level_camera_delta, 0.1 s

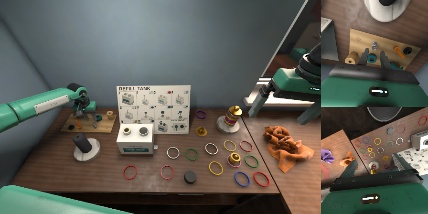R 305 277 242, 0 100 0, -98 0 19, 110. L -412 648 543, -1 100 0, -100 -1 -6, 35. Base. Camera 749, 0 71 70, 100 0 0

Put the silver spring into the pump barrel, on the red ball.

R500500500 L499525502 B500500500
